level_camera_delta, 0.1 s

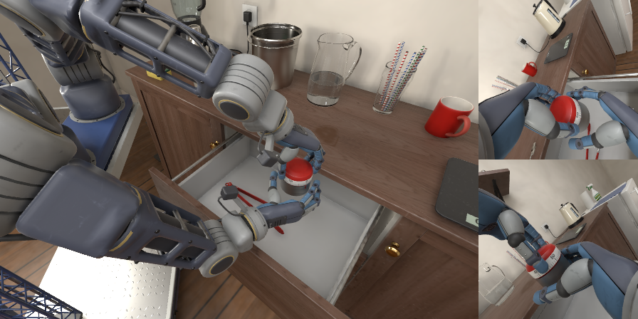R 104 396 335, 35 0 94, 94 0 -35, 75, tips 13 -4 105, 18 83 105, 3 83 105, -10 84 102. L 106 362 334, 0 100 0, -97 0 -24, 54, tips 14 -7 105, 18 -73 105, 3 -74 105, -10 -68 102. Camera 719, -2 70 71, 100 3 0

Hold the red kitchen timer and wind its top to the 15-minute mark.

R500499501500500500499t500500500i500499500m500500500r500500500 L500500500500500500486t501456486i499526495m500516497r501507500
